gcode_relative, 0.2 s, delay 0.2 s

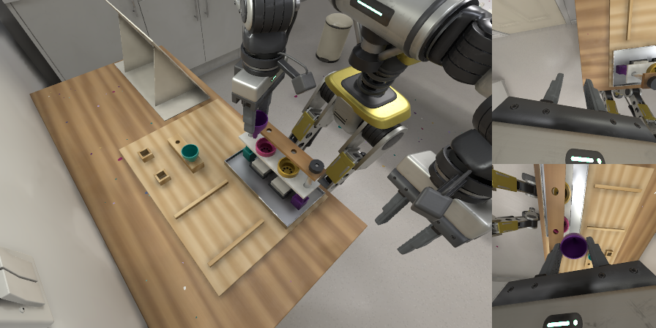R 437 85 1049, 0 0 -100, 86 51 0, 47. L 357 388 1042, 18 10 -98, -13 -98 -13, 40. Base. Camera 627 380 1398, -28 -49 -83, -89 46 3

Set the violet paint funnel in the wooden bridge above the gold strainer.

T1 G91 G1 X-22.6 Y25.3 Z1.6 A-0.1 B0.0 C4.6 S44.9
